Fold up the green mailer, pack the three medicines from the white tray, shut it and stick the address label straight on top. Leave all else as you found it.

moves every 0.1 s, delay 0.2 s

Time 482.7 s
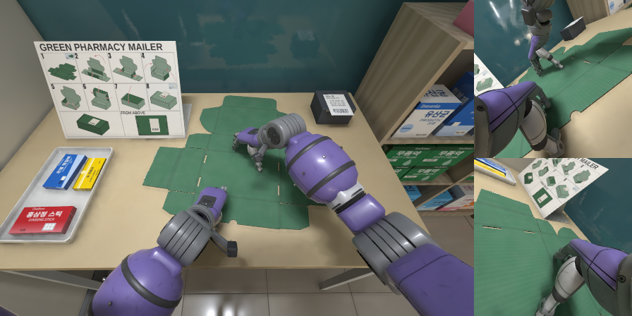C552 R508630354500600502437498577096t514488623i521606624m503615624r487607622e563584272 L488633308502599511480512403029t516484607i516423608m506457574r490460566e435601222 E507553

Rm501490502 L500492505
Rm501489503 L501488506t500497499
Rt501504501m501488503 L501486507t499496498
R502511497m501486503 L501484508
Rt502504501m501485503 L501484510t499495497
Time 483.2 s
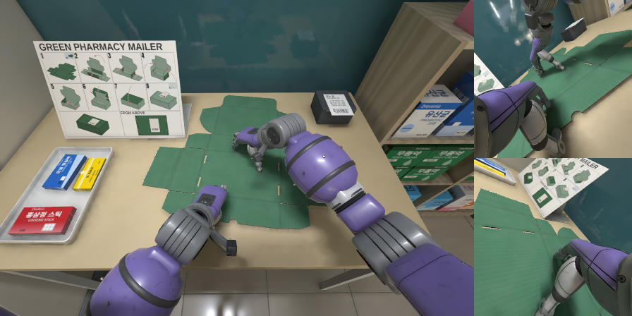C552 R508630354500600502436498577096t515486623i521606624m503614624r487607622e563584272 L488631308502599512480512403030t517485608i516423608m506457574r490460566e435601222 E507553

Rm502484503 L502483512
Rt502504502m502483504 L502486511t499500500
Rt502506502m502482504 L501488509t500502501
Rm502480504
Rt502507502m502479503
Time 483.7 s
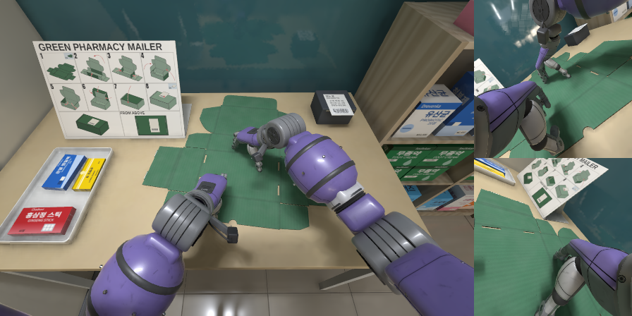C553 R508630354499600502436498577096t515486622i521606624m503613624r487607622e563584272 L489623312502599512480512403025t516480605i516423608m506457574r490460566e437602227 E507553

Rt502507502m502479503 Lt500501500
Rt502508502m502479503
Rm502479503
Rt502508502
Rt502508502 L500501500
hold
Rm501484502
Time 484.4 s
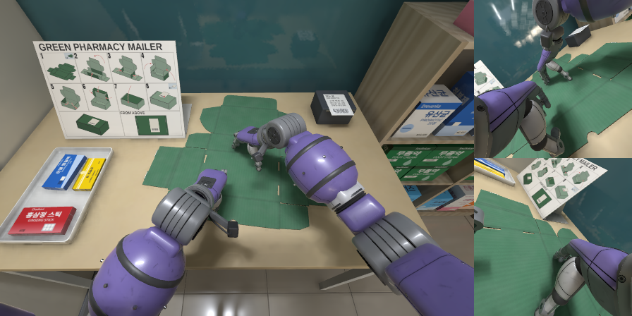C552 R508630354499600503437497577096t516489623i521606624m504606625r487607622e563584272 L489622313502599512480512403028t516483606i516423608m506457574r490460566e438602229 E507553

Rt501506501
Rt501504501m501487502
Rt500503500m501489502
Rt500501500m501491503
Rm501492503
Rm501493503
Rt500502500m501494502
Rm501495502
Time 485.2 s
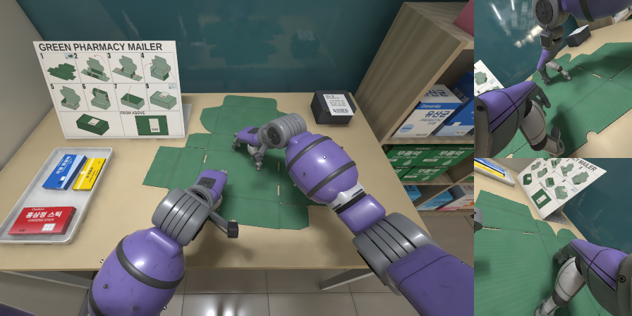C552 R508630354499600503437497577096t516490623i521606624m504601626r487607622e563584272 L489622313502599512480512403028t516483606i516423608m506457574r490460566e438602229 E507553

Rm501496502
Rm501497502
Rt499501500m501498502
Rm501499501
Rm501500501
Rm501501501
Rm500501501
Rm500502501
Rm500503501
Rm501504501
hold
Rm501505501 L500501501
Rm501506501 L499504489
Rm501507501 L498509473
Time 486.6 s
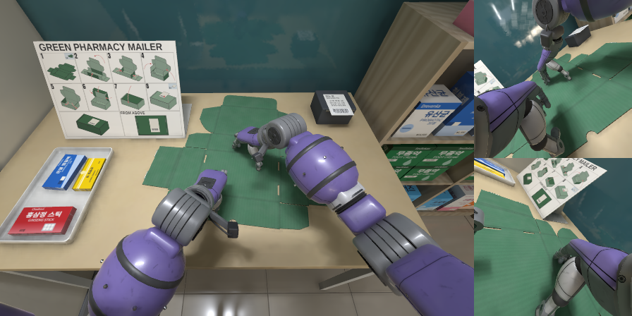C552 R508630354499600503437497577096t515492623i521606624m504603625r487607622e563584272 L489622313502599512480513403028t516483606i516423608m506457574r490460566e438602229 E507553

L497520473
Rm500508500 L498531486
Rm500508500 L499531498
Rm501509500 L500523502
L501511505
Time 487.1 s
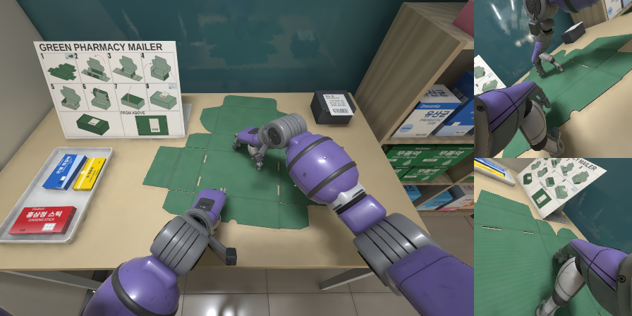C552 R508630354499600503437497578096t515492623i521606624m504604626r487607622e563585272 L488629304502599512480513403028t516483606i516423608m506457574r490460566e435600218 E507553

Rm500510499 L501506509
Rm500509499 L501506513
Rt501500500 L500506513t501500500
L500506510
Le497500505
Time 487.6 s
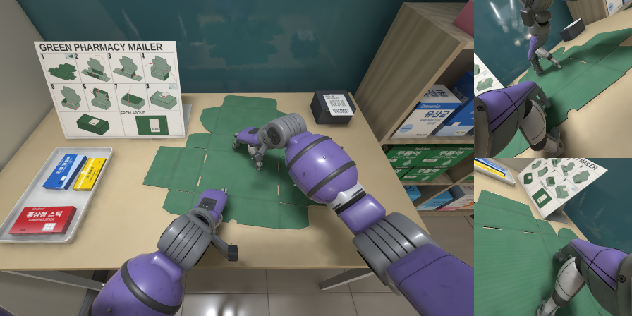C552 R508630354499600502437498577096t515492623i521606624m504609625r487607622e563584272 L489634307502599512480512403028t515483606i516423608m506457574r490460566e435600220 E507553

Rm501501501 L499503504
Rm501499501 L499499504t501499500
Rt502500500m501497501 L500495504
Rm500495502 L500491504
Rt502501501m500494502 L501488505
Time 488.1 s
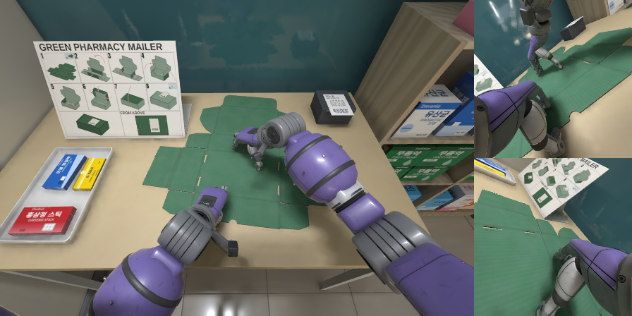C552 R508630353500600501436499577096t515491623i521606624m504613624r487607622e563584272 L488633308502599511480511403029t517484607i516423608m506457574r490460566e435601222 E507553

Rm500492502 L501486506t499498499
Rm500491502 L501485508t499497498
Rt503501500m500490502 L501484510t498496498
Rm500489502 L502485510t499499499
Rm500489503 L502485511t500501500
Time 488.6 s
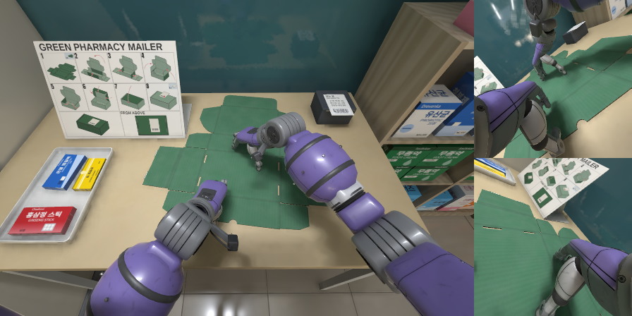C552 R508630354500600501436499577096t515490623i521606624m504612624r487607622e563584272 L489627310502599512480513403027t517482606i516423608m506457574r490460566e436601224 E507553

Rm500488503 L501490508
Rm500486503 L500496504
Rm500485503
Rm500484503 L500500501
Rm500483503
